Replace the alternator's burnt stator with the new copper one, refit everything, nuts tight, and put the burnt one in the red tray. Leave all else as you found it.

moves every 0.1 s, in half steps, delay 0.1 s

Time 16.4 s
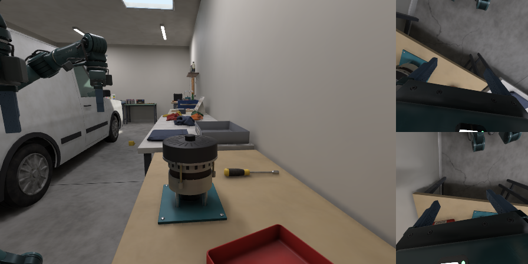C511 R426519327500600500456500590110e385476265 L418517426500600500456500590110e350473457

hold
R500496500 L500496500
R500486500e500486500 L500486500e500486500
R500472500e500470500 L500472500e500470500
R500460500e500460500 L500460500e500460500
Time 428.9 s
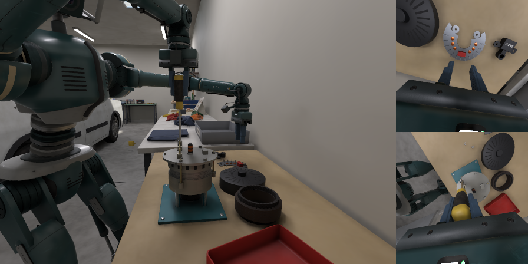C511 R490503406500600499598500478029e457450338 L551553461500600500478500598038e487488500

R500504500500538500500
R500504500500524500500
R503504500501518498500
R503504500501516498500
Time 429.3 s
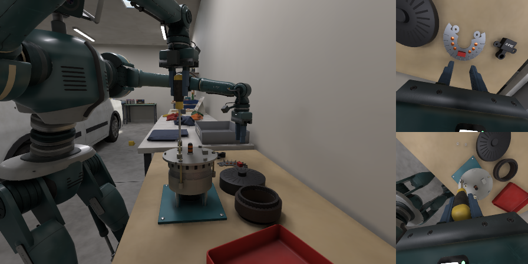C511 R490503406500600499592500461029e457449338 L551553461500600500478500598038e487488500

R503504500500514500500
R502504501500512500500
R500504500501510498500
R500504500501508498500
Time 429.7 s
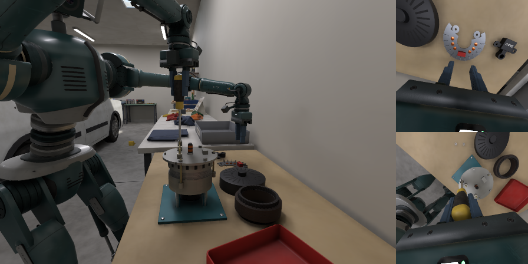C511 R490503406500600499590499456029e457449338 L551553461500600500478500598038e487488500

R503504500503508500500
R503504500502508501500
R502504501501510498500
R500504500501510498500
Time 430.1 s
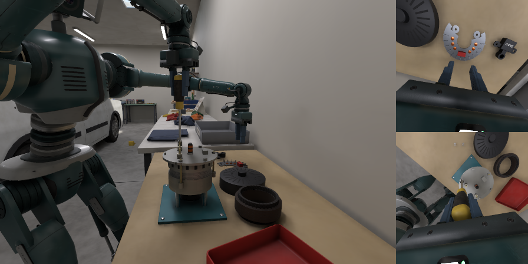C511 R490503406500600499588500453029e457449338 L551553461500600500478500598038e487488500

hold
R503504500502508501500
R503504500500510500500
R500504500501510498500
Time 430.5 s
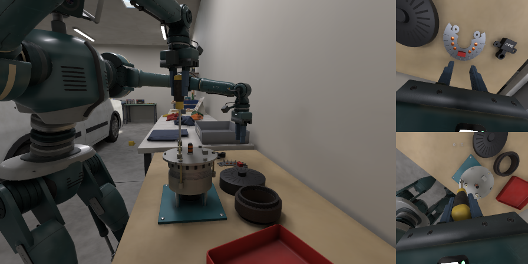C511 R490503406500600499587500451029e457449338 L551553461500600500478500598038e487488500

R500504500501512498500
R503504500501516498500
R503504500502516501500
R503504500502518501500
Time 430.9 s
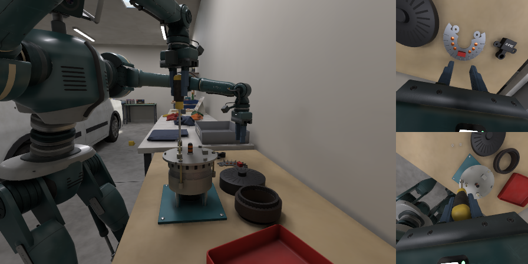C511 R490503406500600499584500445029e456448338 L551553461500600500478500598038e487488500

R500504500501518498500
R500504500501516498500
R502504501501516498500
R503504500502518501500
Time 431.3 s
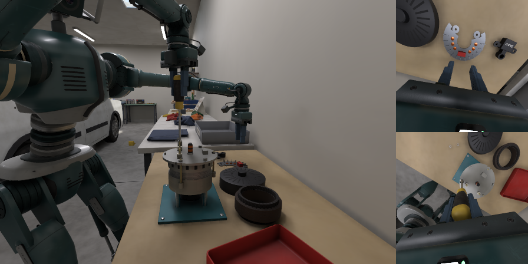C511 R490503406500600499578500437029e456448338 L551553461500600500478500598038e487488500

R503504500502514501500
R500502500501512498500
R500502500501510498500
R502502501501510498500
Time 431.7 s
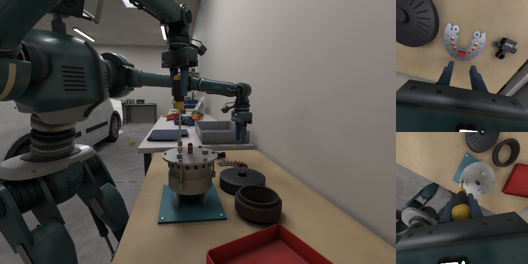C511 R490503406500600499575500434029e456447338 L551553461500600500478500598038e487488500

hold
R500500500501500498500
hold
hold
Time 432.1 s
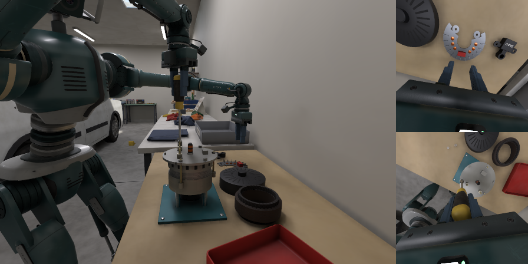C511 R490503406500600500575500434029e456447338 L551553461500600500478500598038e487488500

hold
hold
R502500501500494500500
R502498501500486500500
R500488500
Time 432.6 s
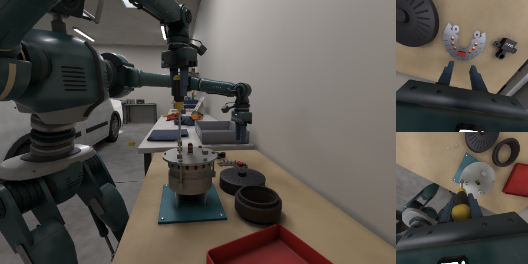C511 R490503406500600500577500436029e456448338 L551553461500600500478500598038e487488500

R500478500
R500474500
R500478500500494500500
R500476500501476498500
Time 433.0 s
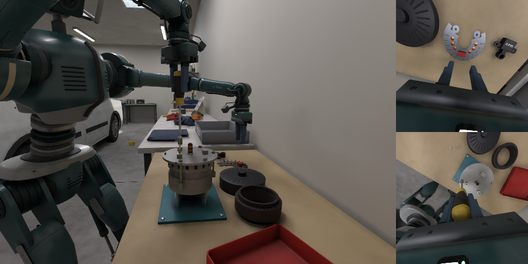C511 R490498406500600500580500440029e455446338 L551553461500600500478500598038e487488500

R500470500500454497500
R505462496501428496500
R510460493500406493500
R526474479500398493500
